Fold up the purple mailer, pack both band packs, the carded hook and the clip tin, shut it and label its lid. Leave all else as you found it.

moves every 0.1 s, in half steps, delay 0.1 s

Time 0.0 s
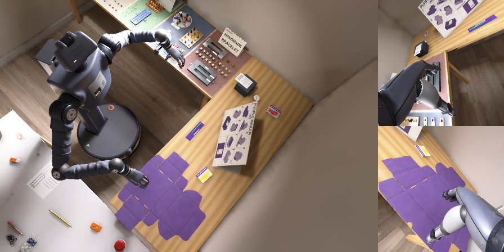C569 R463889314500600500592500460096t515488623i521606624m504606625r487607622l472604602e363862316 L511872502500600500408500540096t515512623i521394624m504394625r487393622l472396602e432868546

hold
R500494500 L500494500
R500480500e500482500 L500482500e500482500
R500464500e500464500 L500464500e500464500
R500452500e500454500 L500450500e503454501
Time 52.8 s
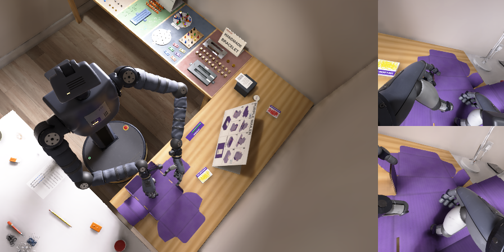C569 R488916302525597501516496401061t515509624i521584625m504585625r488585621l472586609e394862304 L516896309449558437419492558054t514500625i515406625m506457575r490460566l479461560e521833422

L549540442511492504500
L527520469
Rm499498502 L508508494504498500500
Rt500501501r498502502 L503502501
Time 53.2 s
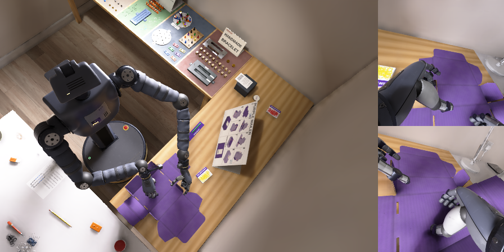C569 R488916302525597501516496401061t515509624i521584625m504584625r487584621l472586609e394862304 L524903300450561438417487554054t514500625i515406625m506457575r490460566l479461560e521830410

hold
L501506497500500500500
hold
Rt500499499i500499500m500498500r499501501
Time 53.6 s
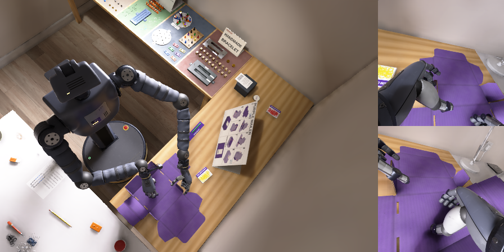C569 R488915302525597500516496401060t515509625i521584625m504584626r487584622l472586609e394862304 L524903300450561439417486554054t514500625i515406625m506457575r490460566l479461560e521830410

Rt500505499i500496500r500501500 L500512496500502500500
Rt501511499i500493500m500496499 L498530492500506500500
Rt500512499 L496544493500508500500
Rt500508500i500499500m500497500 L492548497
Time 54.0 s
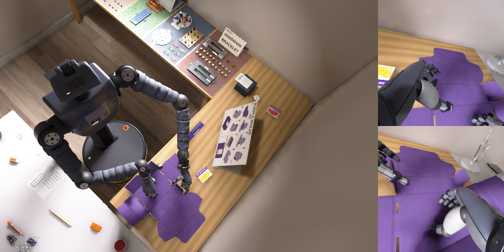C569 R488916302525597501516496401054t516513624i521579625m505585625r488585621l472586609e394862304 L523906299448561440419487557054t514500625i515406625m506457575r490460566l479461560e519833407

Rt499501500i500502500r499500501 L484536508497500504500
Rt499496500i500504500 L478510518491498509500
Rt499495500m499499500 L476486523484496513500i500502500
Rt499495500i500502500 L475474522479496517500t501492501i500512502m500500498r500500499l500499498
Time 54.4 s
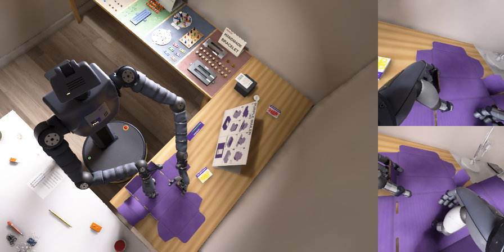C569 R488916302525597501516497401050t516518624i521581625m505584624r488584621l472586609e394862304 L520910301446556437419486557056t514500625i515403625m506457575r490460566l479461560e516840414

Rt500495501i500502500m499500501 L477470521479496522500t501482501i501524502m500500497r500500497l500500497
L477470521483498524500t502468498i502537498m500500497l501500497
Rt501497500 L475476522488500526500t502473497i502533497m500500497r500500497l501499497
Rt501497500m500502501 L474482524491500527500t501478496i501527495m500500497r500500497l501499497
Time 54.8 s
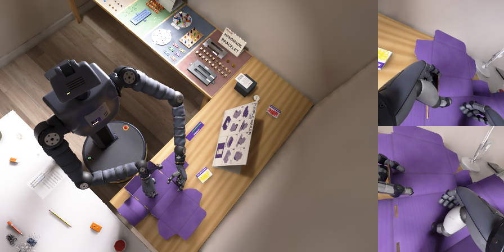C569 R487916302524597502516498401053t514514624i521583625m504582624r488582620l472586609e394862304 L515902306440539430420482558021t516477625i517425626m506457571r490460563l479461557e515843423

L472490525494500528500t500494498i500510495m500500497
Rt501497500 L471494526497500530500t500495498i500507495m500500497r500500497l500500498e496504531
L472496525501498533500i500503496m500500497r500499497l500500498e500498527
L474500524505498536500t500498499i499501498m500500497l500500498
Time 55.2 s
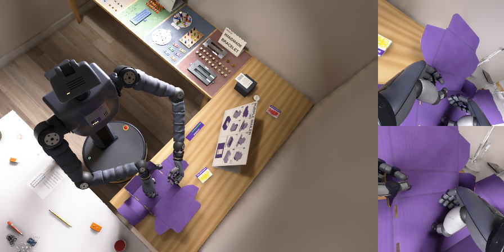C569 R487916302524597501516497401054t514514624i521583625m504582624r488582620l472586609e394861304 L509898311434523428425469559000t517464622i518442620m507456568r490460560l479460554e515843429

L476502523512498537500t500502500i499497499m500500497r500499497l500499498
Ri500501500 L478508522518500536500t500504501i499495500m500500497
L483514520516502528500t500506501i499493501m500500497r500499498l500499499
L489522514t499527501i497477498m500501510r500501509l501502508
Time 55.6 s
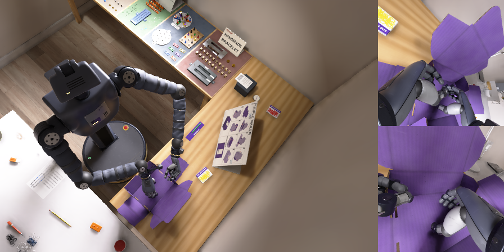C569 R487916302524597501516497401055t515513624i521583625m505582624r488582620l472586609e394861304 L504897316431513429434448555001t517465622i519442618m507456565r490459557l478459552e519836429

L496526509505500506500t500520494i498478489m499501512
Lt499520495i495463499m499500512
Lt500511498i495461502r500500502l500500502
L510534502i492461505m500499502r500500501
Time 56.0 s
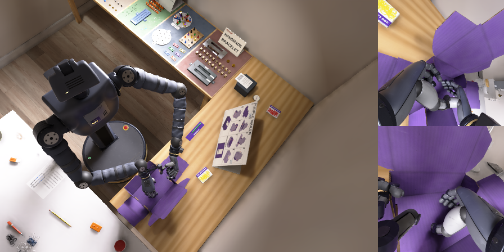C569 R487916303525597501516497401057t515512624i521584625m505584625r489584621l472586609e394862305 L502895317430512430436448556030t516488618i520430614m506457577r490460566l479461560e519836430

Lt499504502i493466499m500500499
Lt501501501i491470497
Lt498500500i488475495m500500497
Lt499500500i486480495
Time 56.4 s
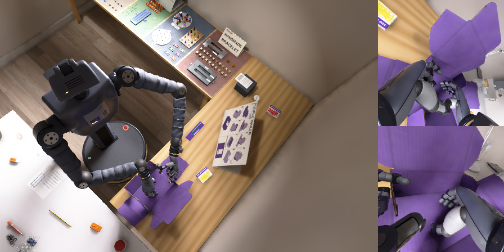C569 R487916303525597501516497401057t515512624i521584625m505584625r489584621l472586609e394862305 L502895316430512430435450557047t516494620i524407621m506457577r490460566l479461560e519837430

L506542508i484485495
Li482488495
Li480491495
L506538508t500501502i478492497
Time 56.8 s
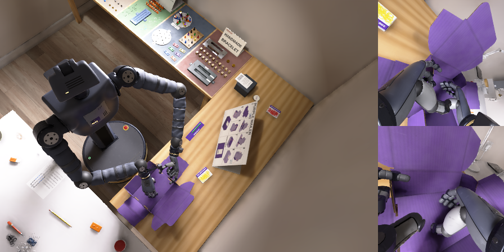C569 R487916303525597501516497401057t515512624i521584625m505584624r489584621l472586609e394862305 L502895316430512430434451557049t515494620i525403621m506456575r490460566l479461560e518837431

L506524508i477493498
L506506508t500502503i476493499
L505492506i479494498
L504484500509498509500t500503502i484495497
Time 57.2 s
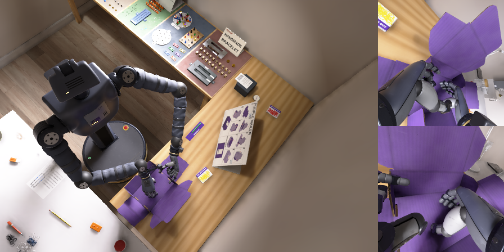C569 R487916303525597501516497401058t515511624i521584625m505583624r489584621l472586609e394862305 L502893317430513430435448555052t515496623i511401624m506456575r490460566l479461560e520834432

L512474487504500500500i488501498
L522474478503500487500t500499501i498505501
L531484469502500477500t501489501i504517504m500500498r500500498l500499499
L537492461503502470500t500502500i504508502m501500500r499500500l500499500
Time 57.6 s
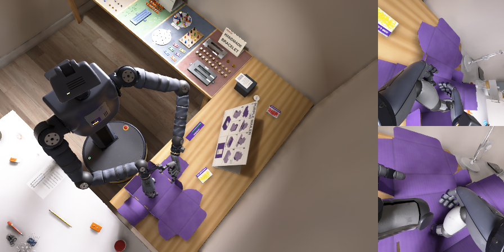C569 R487916302524597501516497401058t515510624i521584625m505583624r488583621l472586609e394862304 L505888315431519430432450554054t515497625i510399624m506456574r490460566l479461560e523829430

L543498461504500467500i504505501
L546506461504500467500t500508499i502499499m500500501r500500501l500500501
L545516464504500467500
L545526464503500465500t500502500i500499500
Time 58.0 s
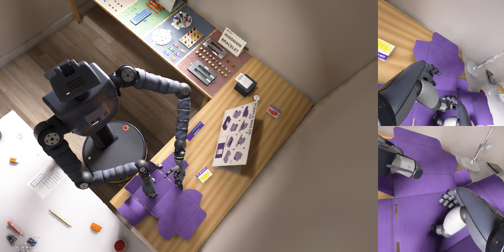C569 R487916302524597501516497401058t515510624i521584625m505582624r488583621l472586609e394862304 L514888307438536431422467553053t515499624i515407626m506456574r490460566l479460560e523828423

L538544470503500465500i500499500
L529552477503500470500
L516536487503500483500
hold
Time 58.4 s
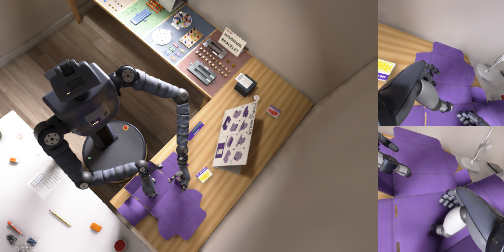C569 R487916302524597501516497401058t515510624i521584625m505582624r488583621l472586609e394862304 L521897302447551432417485553054t515501625i515406625m506456574r490460566l479461560e520834418

hold
L501504497
hold
L503506496500500500500
L502506495
